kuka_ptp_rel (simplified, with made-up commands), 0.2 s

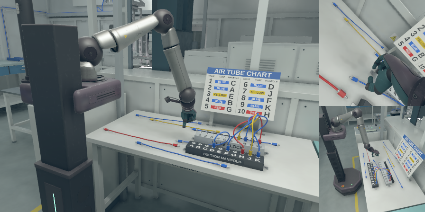R joints 35 69 -9 92 -78 -36 36, 494 -266 90, -1 0 -100, 98 19 -1, 14, tips 17 27 107, 17 68 107, 6 44 74, -10 40 66, -21 39 60. Torso joints 882. Base. Camera -615 -616 554, 87 40 -29, 42 -91 2

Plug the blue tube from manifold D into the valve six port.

PTP_REL {A1 1.32, A2 3.69, A3 -0.45, A4 -3.21, A5 -4.06, A6 -2.99, A7 2.21}
GRIP(14.4)
